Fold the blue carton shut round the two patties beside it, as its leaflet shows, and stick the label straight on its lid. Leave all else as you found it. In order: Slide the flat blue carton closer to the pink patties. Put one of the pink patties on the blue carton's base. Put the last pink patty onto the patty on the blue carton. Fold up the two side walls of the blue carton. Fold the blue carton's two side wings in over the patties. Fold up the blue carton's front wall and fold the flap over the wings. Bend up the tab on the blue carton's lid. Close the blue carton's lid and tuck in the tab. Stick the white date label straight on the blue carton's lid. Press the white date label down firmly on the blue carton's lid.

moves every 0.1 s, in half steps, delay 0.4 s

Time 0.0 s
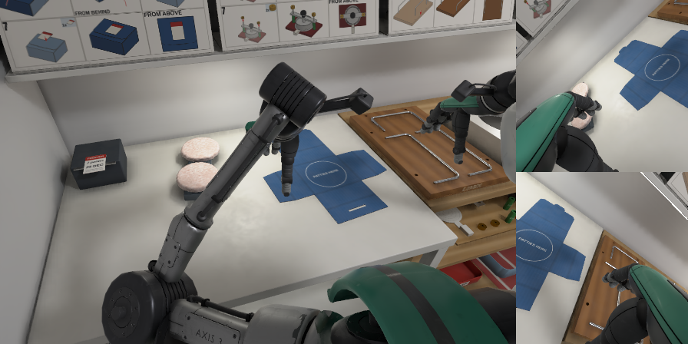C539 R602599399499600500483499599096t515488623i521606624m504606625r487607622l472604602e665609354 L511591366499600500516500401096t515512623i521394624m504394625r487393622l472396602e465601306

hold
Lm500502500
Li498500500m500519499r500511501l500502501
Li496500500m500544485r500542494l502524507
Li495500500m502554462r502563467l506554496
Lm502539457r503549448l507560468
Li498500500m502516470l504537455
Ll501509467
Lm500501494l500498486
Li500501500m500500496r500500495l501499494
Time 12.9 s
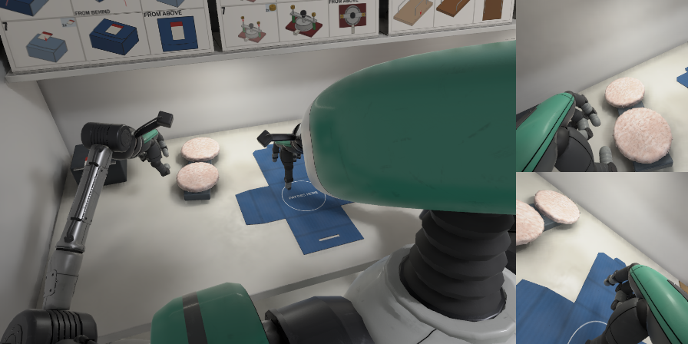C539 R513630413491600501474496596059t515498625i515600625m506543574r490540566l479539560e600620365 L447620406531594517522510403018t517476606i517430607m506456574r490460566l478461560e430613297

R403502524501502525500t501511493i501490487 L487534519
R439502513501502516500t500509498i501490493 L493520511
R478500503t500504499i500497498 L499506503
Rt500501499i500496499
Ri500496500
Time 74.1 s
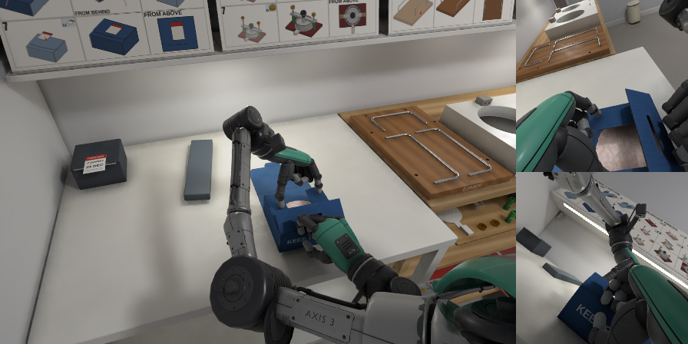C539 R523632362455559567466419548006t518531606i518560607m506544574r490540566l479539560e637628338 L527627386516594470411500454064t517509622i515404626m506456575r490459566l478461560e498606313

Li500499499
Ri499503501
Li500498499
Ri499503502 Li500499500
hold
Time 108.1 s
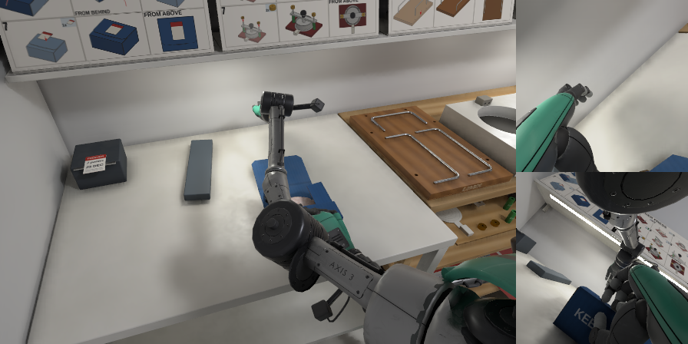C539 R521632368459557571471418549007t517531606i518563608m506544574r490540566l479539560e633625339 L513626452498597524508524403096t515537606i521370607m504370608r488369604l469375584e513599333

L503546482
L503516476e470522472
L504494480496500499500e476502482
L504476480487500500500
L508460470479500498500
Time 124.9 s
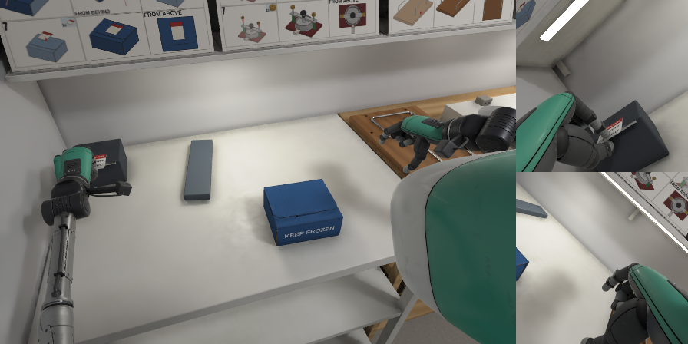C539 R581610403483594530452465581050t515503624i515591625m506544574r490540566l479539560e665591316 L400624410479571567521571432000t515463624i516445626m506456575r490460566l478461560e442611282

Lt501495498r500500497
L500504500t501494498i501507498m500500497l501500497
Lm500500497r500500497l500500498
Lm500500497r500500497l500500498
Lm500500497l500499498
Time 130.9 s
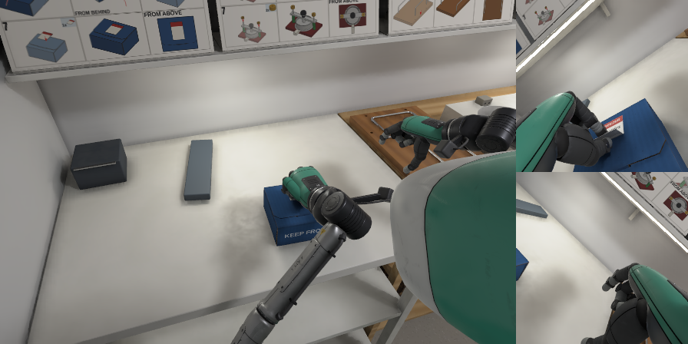C539 R581610403483594530452465581050t515503624i515591625m506544574r490540566l479539560e665591316 L526625382490591540530541414000t515459624i517448626m506456567r490459560l478459553e483635291

hold
hold
L499502498493506498500t500498499i500503499e483488507
L501502497484512495500t500499500i500499500e474476517
L499502498479514494500t500501500e475472520
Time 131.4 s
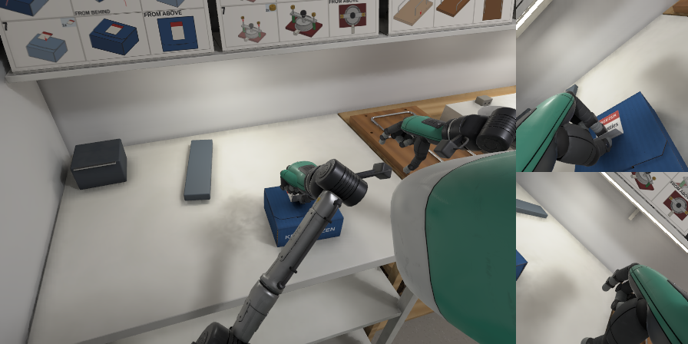C539 R581610403483594530452465581050t515503624i515591625m506544574r490540566l479539560e665591316 L526625382494598521531522408000t515459624i516448626m506456567r490459560l478459553e487630298

L499502498477514494500t500502500i500498500e479470519
L499504498475510493500t500503500i500498500e484468522
L499504498475504493500t500503500i499496500e490466522
L499504498475500495500t500510500i498484500m500500503r500500502l500500502e492466521
L499504498477500494500t500518500i498477498m500500505r500501504l500501504e493468519
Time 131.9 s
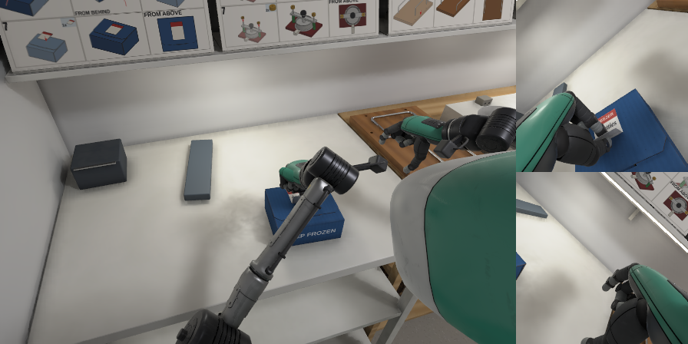C539 R581610403483594530452465581050t515503624i515591625m506544574r490540566l479539560e665591316 L527625381498600509524509403000t515459624i516447626m506456567r490459560l478459553e483625301

L501506496486500496500t500522499i498465497m500500506r500501505e491480511
L500502494496500499500t500521499i498468498m500500502r500501503l501501503
L500500494t499518499i498474501m500500502r500500502l501501502e488490502
L502498493t499510500i498480502m500500502e484486503
L502488487t499497501i499497504l500500501e483482505
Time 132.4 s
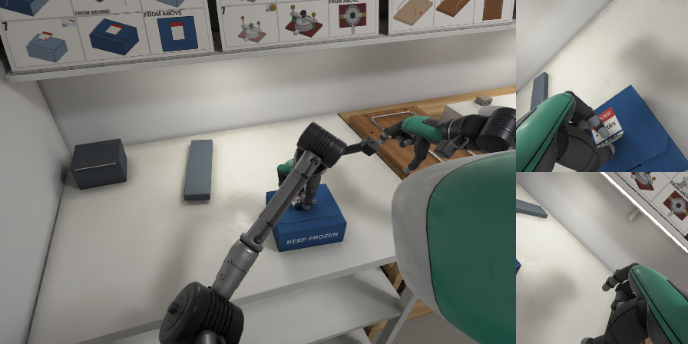C539 R581610403483594530452465581050t515503624i515591625m506544574r490540566l479539560e665591316 L527626380503599487520487403008t516472624i517442622m506456570r490460563l478460556e480616307

L504478480t500492501i500505503r500500501e481478506
L504478474t500495501i500507503e478478503
L506488471t500496500i500506501e477484501
L504496480t500498500i500505500e485490500
Li500505500
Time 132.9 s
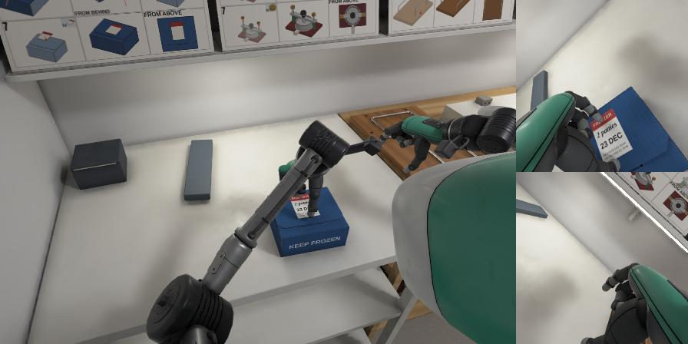C539 R581610403483594530452465581050t515503624i515591625m506544574r490540566l479539560e665591316 L528624377503599487520486403036t515487624i514416624m506457574r490460566l479461559e476613308

Lt500497500
Lt501485497i502515497m500500499r500500499l500500499
L501502497t500499500i500501500m500500501r500499500l501500500
L506508479504500501500t500502501m500500501e485502492
L508516464507500502500l500500501e473500487
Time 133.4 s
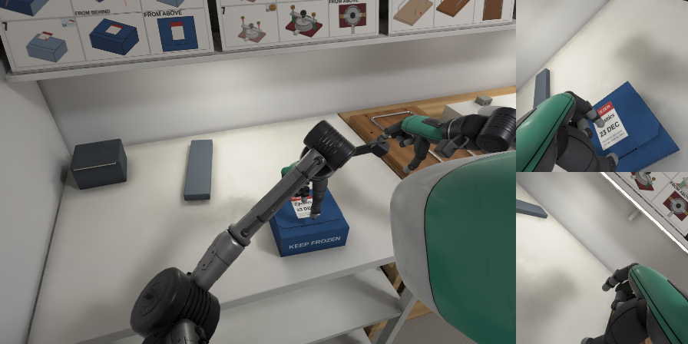C539 R581609403483594530452465581050t515503624i515591625m506544574r490540566l479539560e665591316 L528622372503599487520486403026t515482624i515426625m506457574r490460566l478461559e472609308

L506520473e479502488
L503518491502500499500r500501500
L500512500
L500512500
hold
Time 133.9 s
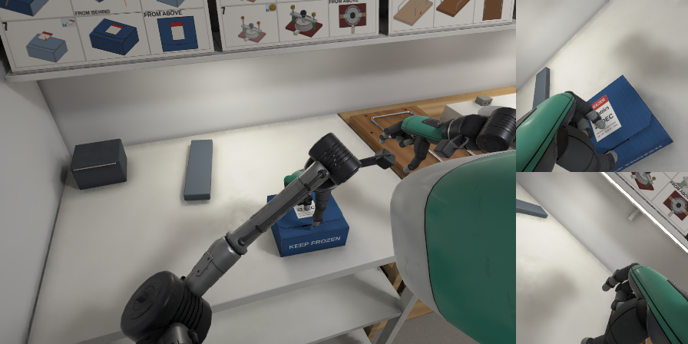C539 R581609403483594530452465581050t515503624i515591625m506544574r490540566l479539560e665591316 L530624368502599490520490403022t515479625i515428625m506457575r490459566l479461560e469609306

hold
L499498509i501499501
L495488525i501498501
L488488550
L485498561
L490512543i499501500
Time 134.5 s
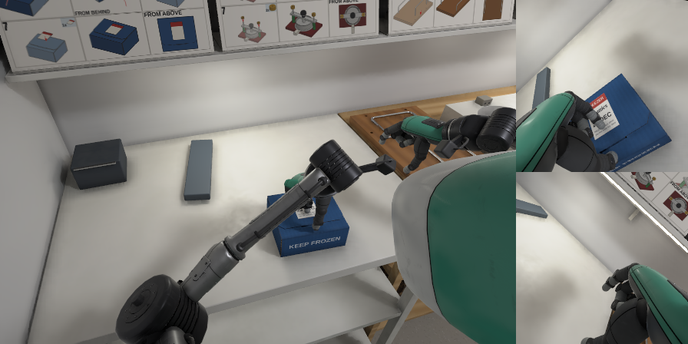C539 R581610403483594530452465581050t515503624i515591625m506544574r490540566l479539560e665591316 L530625367503600492520491402022t515479625i515429625m506457575r490460566l478461560e468610305

L497518518
L501514502
Li500498500
hold
Li500498500
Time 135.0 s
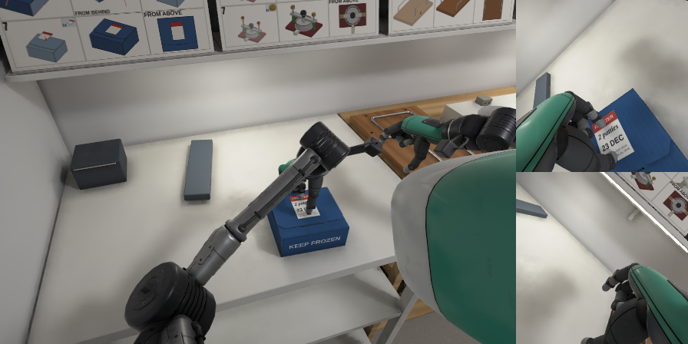C539 R581609403483594530452465581050t515503624i515591625m506544574r490540566l479539560e665591316 L527625378502599490520489403022t515479625i515427626m506457575r490460566l478461560e470606308

Li500497500
hold
L501506497t500502500i500494501
L500482494498500501500t500508500i500487501
L498454486503500501500t500513500i501479500
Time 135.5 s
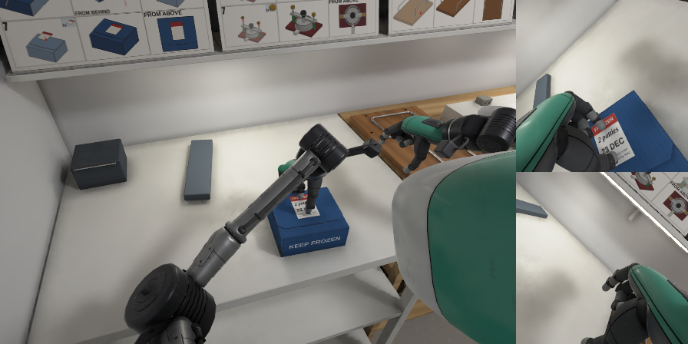C539 R581609403483594530452465581050t515503624i515591625m506544574r490540566l479539560e665591316 L527625379503600491520491402021t515479625i515429625m506457575r490460566l478461560e470607308

L491424471516500504500t500515500i500483500
L483408457527500506500i500492500e464476492
L478402450531500507500i499500500e460472492
L479410452531500507500i500502500e466474492
L487444471518500505500
hold
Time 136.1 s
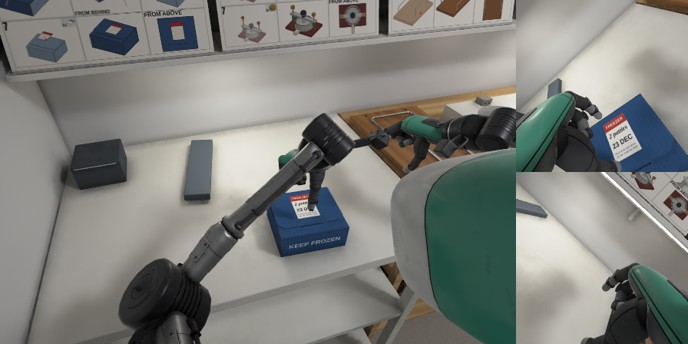C539 R581610404483594530452465581050t515503624i515591625m506544574r490540566l479539560e665591316 L526614375501600499521499402046t515493625i515408625m506457575r490460566l478461560e469605308

L500498500500500500500
hold
L499500498
hold
hold
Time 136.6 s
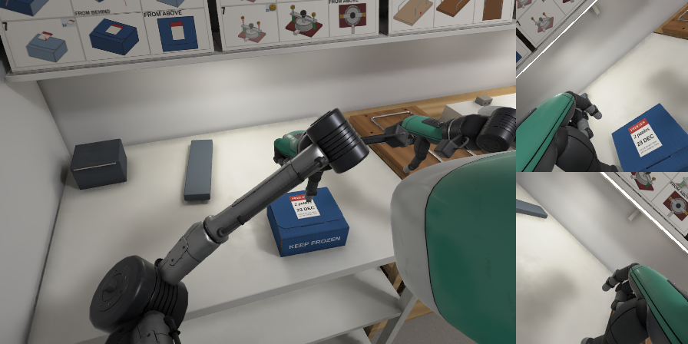C539 R581609403483594530452465581050t515503624i515591625m506544574r490540566l479539560e665591316 L522598368497598517520517404049t515497625i515409625m506457575r490460566l478461560e462600307

hold
hold
hold
hold
hold
hold
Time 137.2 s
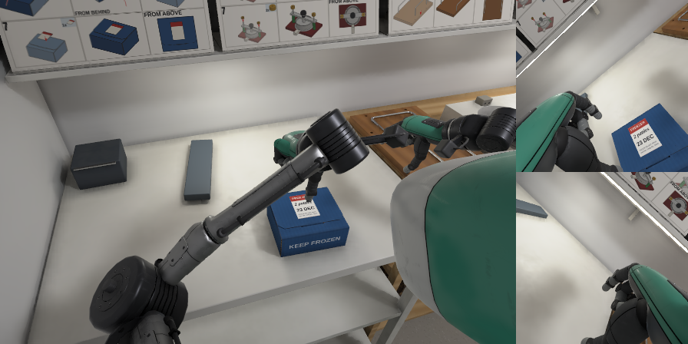C539 R581609403483594530452465581050t515503624i515591625m506544574r490540566l479539560e665591316 L522598368497598517520518404049t515497625i515409625m506457575r490460566l478461560e461600307

hold
hold
hold
hold
hold
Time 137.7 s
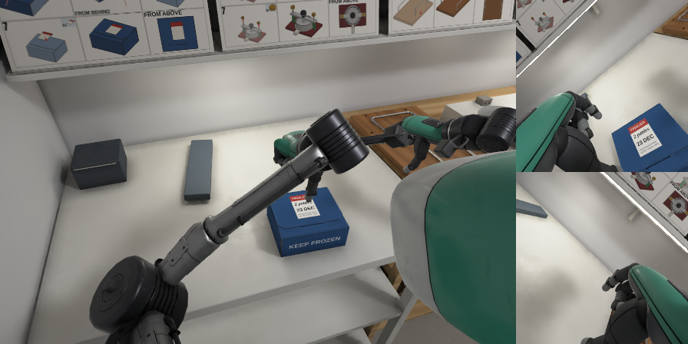C539 R581609403483594530452465581050t515503624i515591625m506544574r490540566l479539560e665591316 L522598368497598517520517404049t515497625i515409625m506457575r490460566l478461560e462600307

done
